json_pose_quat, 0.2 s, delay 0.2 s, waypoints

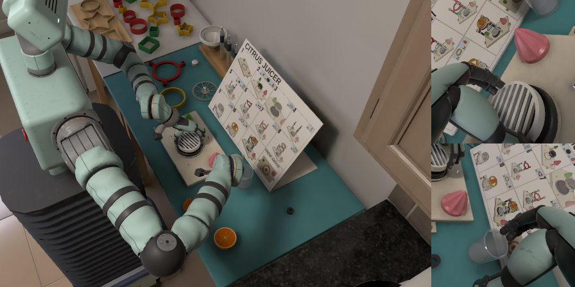R 392 -318 932, 0 1 -100, 76 65 0, 65, tips 12 0 104, 17 78 106, 4 78 105. L 358 -85 854, 0 0 -100, -94 34 0, 72, tips 13 2 104, 18 -82 105, 3 -82 105. Base. Camera 33 -878 1999, 28 52 -81, 88 -48 -1
{"right": {"position": [0.392, -0.318, 0.932], "rotation": [0.002, -0.419, -0.908, -0.002], "gripper": 0.065, "thumb": [0.012, 0.000, 0.104], "index": [0.017, 0.078, 0.106], "middle": [0.004, 0.078, 0.105]}, "left": {"position": [0.358, -0.085, 0.854], "rotation": [0.002, -0.574, 0.819, 0.002], "gripper": 0.072, "thumb": [0.013, 0.002, 0.104], "index": [0.018, -0.082, 0.105], "middle": [0.003, -0.082, 0.105]}, "base": [0.000, 0.000, 0.000]}

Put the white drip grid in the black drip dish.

{"right": {"position": [0.392, -0.317, 0.932], "rotation": [0.001, -0.421, -0.907, -0.002], "gripper": 0.066, "thumb": [0.013, 0.000, 0.104], "index": [0.018, 0.079, 0.105], "middle": [0.004, 0.079, 0.106]}, "left": {"position": [0.358, -0.084, 0.852], "rotation": [0.001, -0.573, 0.820, 0.000], "gripper": 0.057, "thumb": [0.013, -0.017, 0.105], "index": [0.018, -0.069, 0.106], "middle": [0.003, -0.076, 0.105]}, "base": [0.000, 0.000, -0.001]}
